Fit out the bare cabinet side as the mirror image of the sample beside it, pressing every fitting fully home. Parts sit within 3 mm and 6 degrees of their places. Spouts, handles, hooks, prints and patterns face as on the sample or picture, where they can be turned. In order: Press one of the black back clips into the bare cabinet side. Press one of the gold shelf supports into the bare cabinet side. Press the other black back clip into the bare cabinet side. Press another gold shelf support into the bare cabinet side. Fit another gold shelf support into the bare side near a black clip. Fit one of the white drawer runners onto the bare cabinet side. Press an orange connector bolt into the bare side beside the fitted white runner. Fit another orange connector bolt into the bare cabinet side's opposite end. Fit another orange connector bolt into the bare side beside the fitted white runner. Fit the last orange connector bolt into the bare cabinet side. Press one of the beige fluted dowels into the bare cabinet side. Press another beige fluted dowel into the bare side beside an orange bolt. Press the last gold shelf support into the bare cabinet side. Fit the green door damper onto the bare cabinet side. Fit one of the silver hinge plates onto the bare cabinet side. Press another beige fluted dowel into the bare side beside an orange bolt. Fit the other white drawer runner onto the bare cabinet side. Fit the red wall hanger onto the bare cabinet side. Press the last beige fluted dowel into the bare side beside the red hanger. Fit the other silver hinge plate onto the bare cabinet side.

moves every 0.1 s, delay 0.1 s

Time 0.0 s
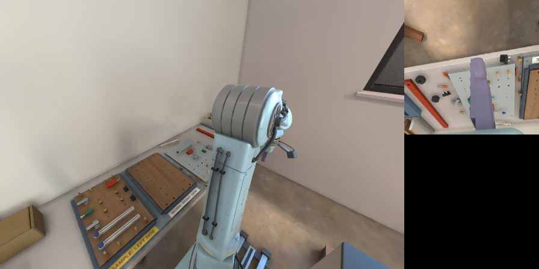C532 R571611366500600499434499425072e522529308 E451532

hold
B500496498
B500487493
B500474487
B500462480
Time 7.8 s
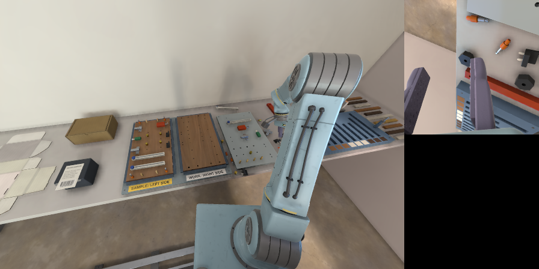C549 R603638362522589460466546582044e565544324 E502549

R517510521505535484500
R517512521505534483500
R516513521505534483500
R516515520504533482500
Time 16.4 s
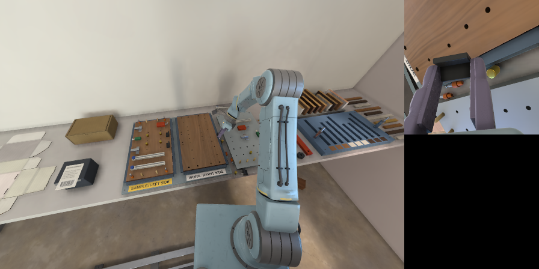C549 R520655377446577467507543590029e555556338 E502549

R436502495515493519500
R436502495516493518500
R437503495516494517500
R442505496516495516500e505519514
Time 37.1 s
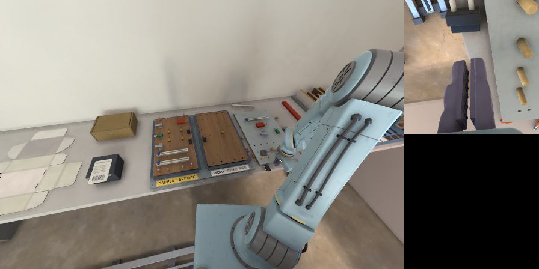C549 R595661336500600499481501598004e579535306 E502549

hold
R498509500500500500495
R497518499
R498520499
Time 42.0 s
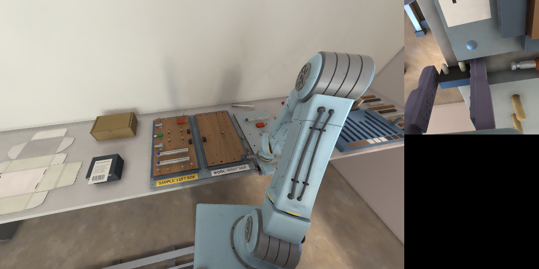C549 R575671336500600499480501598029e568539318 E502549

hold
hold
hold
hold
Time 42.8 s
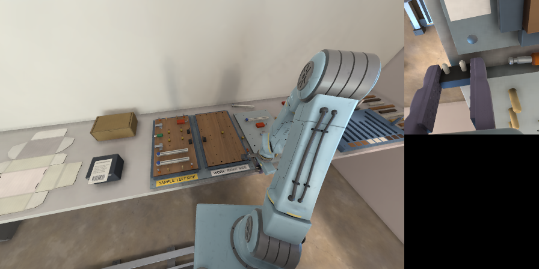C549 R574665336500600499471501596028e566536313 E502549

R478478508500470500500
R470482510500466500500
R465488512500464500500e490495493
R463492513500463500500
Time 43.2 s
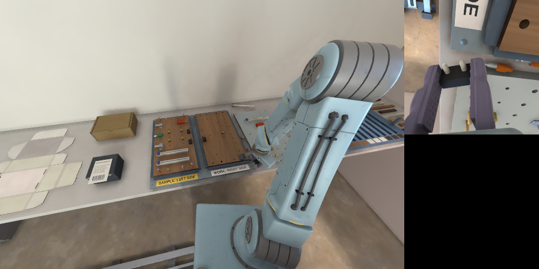C549 R562657340500600499429501570028e561531307 E502549

R463496513500464500500
R462499513500464500500
R461501514500464501500
R462504513500465501500
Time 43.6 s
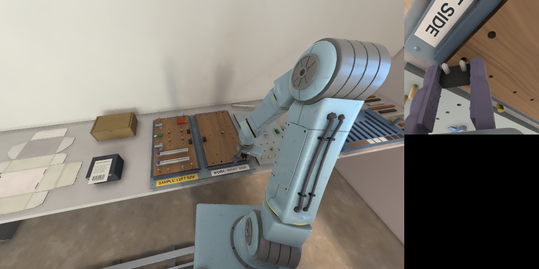C549 R547656345500600499404500528028e556532310 E502549

R467507511500468500500
R474508509500473500500
R484508505500483500500
R493506502500493500500
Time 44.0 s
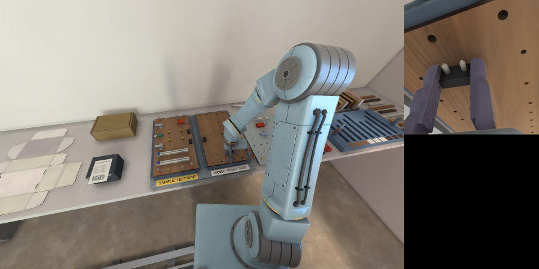C549 R534660350500600499402500482028e553536316 E502549

hold
hold
hold
hold
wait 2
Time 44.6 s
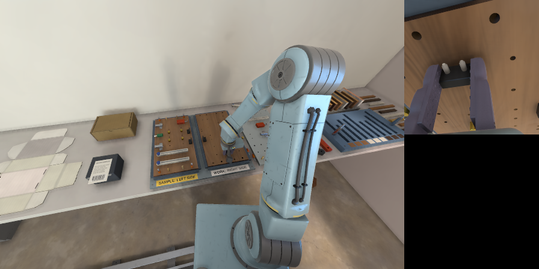C549 R533660350500600499402500481028e552536317 E502549

R501501500
hold
R500500500
hold
R500500500
R500503500
R500506500501499500500
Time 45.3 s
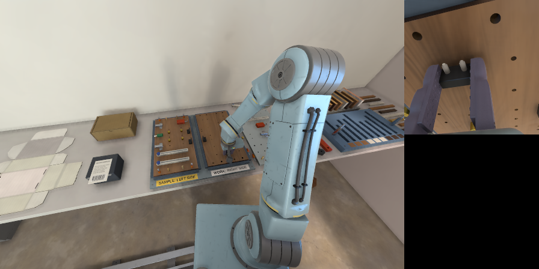C549 R534660350500600499402500481028e552537317 E502549

R500506501
R500505501500500500500
R500504500
R500503500500500500510
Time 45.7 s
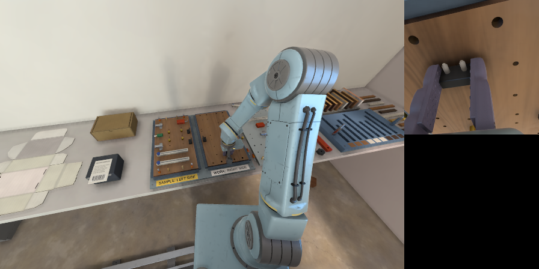C549 R533663350500600500402500481028e551538319 E502549

R500501500500500500507
hold
hold
hold
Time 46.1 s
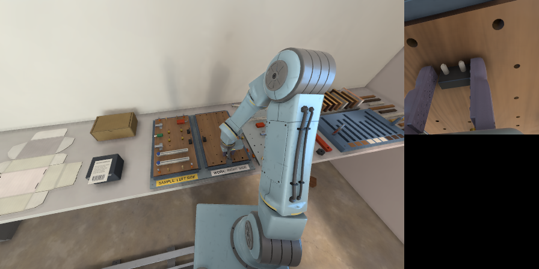C549 R533664350500600499402500481035e551538319 E502549

hold
R500493500500500500508
R499486499497500499500
R500482498489500497500e506497496
R500482498481500496500e500502503
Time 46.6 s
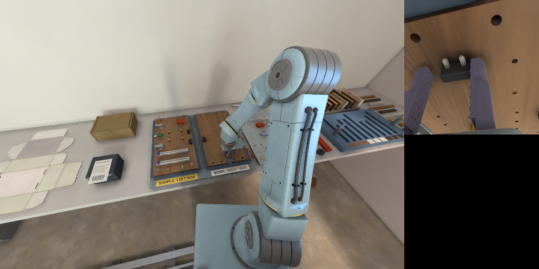C549 R533659350502600493402501481043e553537317 E502549

R499483499476500496500e492508511
R498485500474500496500e487513518
R497486503474500496500
R497490505473500495500
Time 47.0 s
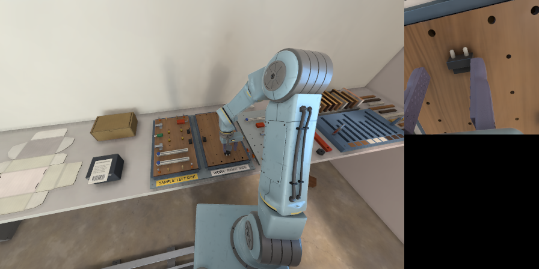C549 R533652350507592461402500481043e549542324 E502549

R497495506472500494500
R497500507472500494500
R498505506472500495500
R498508505475500496500
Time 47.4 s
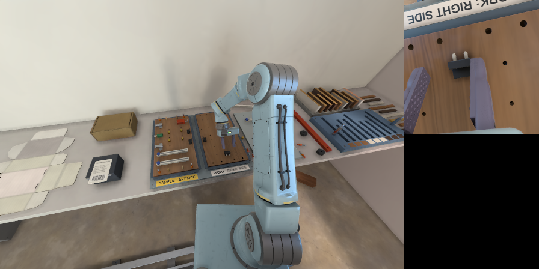C549 R531650352514568428402500481043e546558339 E502549

R499509503483500497500
R500507500490500498500
R500504499
hold
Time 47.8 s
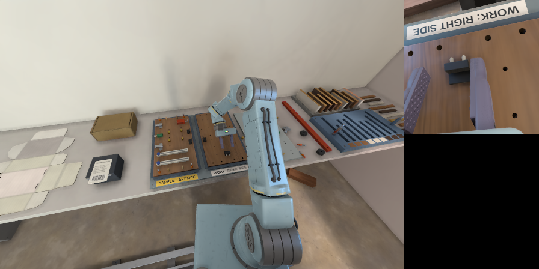C549 R531653353516550415402499481043e544567346 E502549

hold
R503506498500500499492
R505513497
R505516495
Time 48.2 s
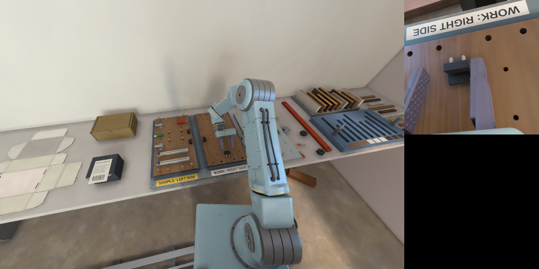C549 R532655353516549415402500481037e544569347 E502549

R504516494
R503513495
R502509497
hold
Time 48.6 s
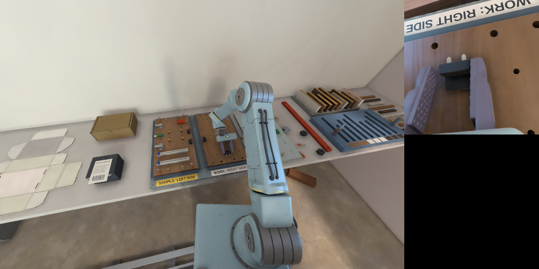C549 R533661351516549415402500481035e545571348 E502549

R501501500
R501500500500500500464
hold
hold
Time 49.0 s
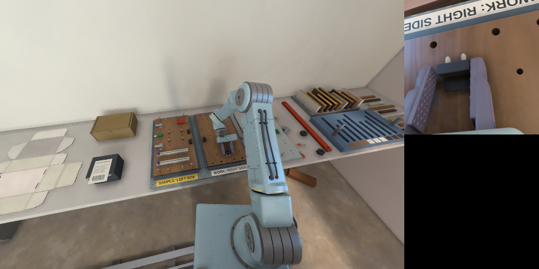C549 R534662350516549414402500481032e545571348 E502549

hold
hold
hold
hold
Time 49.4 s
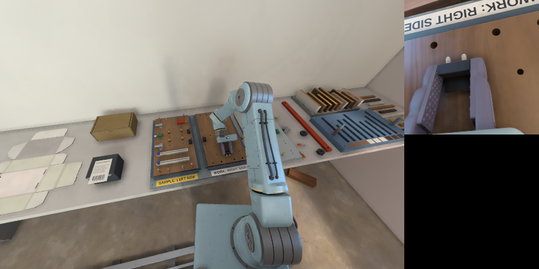C549 R534662350516549414402500481029e545571348 E502549

hold
R499493500501499502500
R499487501502499505500
R496484505504497513500
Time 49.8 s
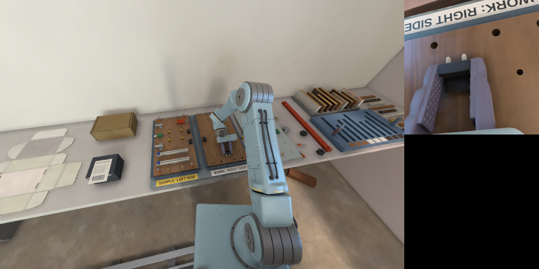C549 R533660350516550415402498480029e546568347 E502549

R493484510506494521500
R488486515510492528500
R485489521513490531500
R482492525515488532500
